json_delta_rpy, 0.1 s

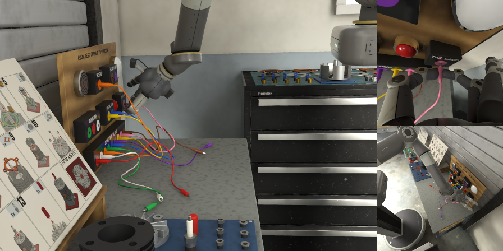R 773 -147 140, 75 -19 -63, 6 -94 35, 3, tips 0 -14 156, 30 110 169, 0 13 159, -30 110 167. Base. Camera 275 1131 411, 22 -94 -24, -97 -22 -3

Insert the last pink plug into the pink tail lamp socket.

{"arm": {"position": {"x": 0.8, "y": 0.2, "z": 1.4}, "rotation": {"roll": -0.4, "pitch": 2.2, "yaw": -0.5}, "grip": 0.00, "thumb": {"thumb_x": 0.0, "thumb_y": 0.4, "thumb_z": 0.9}, "index": {"index_x": 0.0, "index_y": -2.9, "index_z": 1.7}, "ring": {"ring_x": 0.0, "ring_y": -2.6, "ring_z": 1.6}}}
